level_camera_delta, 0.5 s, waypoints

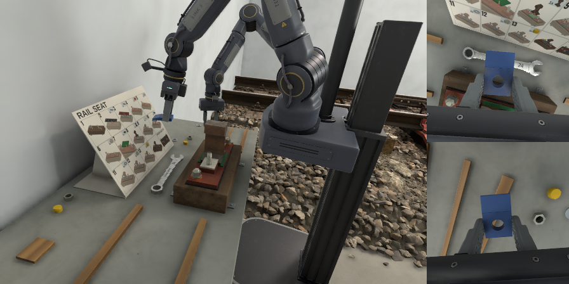R 16 418 1121, 0 100 -1, -97 0 -24, 40. L -133 275 789, -16 99 0, 2 0 100, 40. Base. Camera 514, 3 42 91, 100 -8 0

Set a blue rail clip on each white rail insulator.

R509431441500513500460 L543468478500560500490 B500500500
